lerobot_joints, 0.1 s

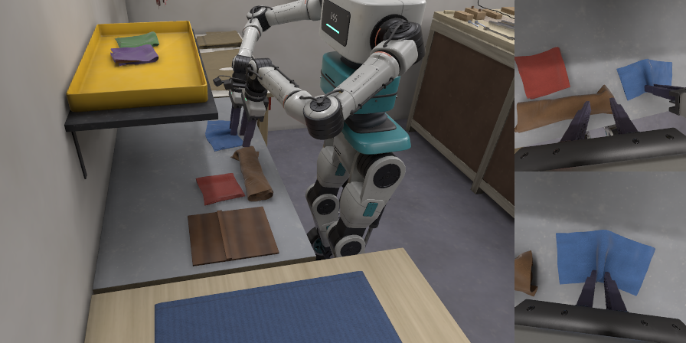R joints 68 44 -97 108 -121 72 -108, 431 -181 16, 15 0 -99, -2 -100 0, 19. L joints 64 28 -79 108 63 -82 77, 427 28 98, 14 -21 -97, -2 -98 21, 46. Torso joints 403. Base. Camera 657 1172 756, -19 -80 -56, -97 22 1
{"right_j1.pos": 68.5, "right_j2.pos": 43.6, "right_j3.pos": -96.9, "right_j4.pos": 108.1, "right_j5.pos": -120.5, "right_j6.pos": 72.1, "right_j7.pos": -107.9, "right_grip.pos": 15, "left_j1.pos": 64.3, "left_j2.pos": 28.1, "left_j3.pos": -79.1, "left_j4.pos": 108.5, "left_j5.pos": 62.9, "left_j6.pos": -81.6, "left_j7.pos": 77.2, "left_grip.pos": 36, "t1.pos": 402.9, "forward.pos": 0.0, "left.pos": 0.0, "turn_left.pos": 0.0}

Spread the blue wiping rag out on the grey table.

{"right_j1.pos": 68.4, "right_j2.pos": 43.6, "right_j3.pos": -97.0, "right_j4.pos": 108.0, "right_j5.pos": -120.6, "right_j6.pos": 72.0, "right_j7.pos": -108.0, "right_grip.pos": 8, "left_j1.pos": 64.3, "left_j2.pos": 28.1, "left_j3.pos": -79.1, "left_j4.pos": 108.4, "left_j5.pos": 62.9, "left_j6.pos": -81.6, "left_j7.pos": 77.1, "left_grip.pos": 36, "t1.pos": 402.9, "forward.pos": 0.0, "left.pos": 0.0, "turn_left.pos": 0.0}
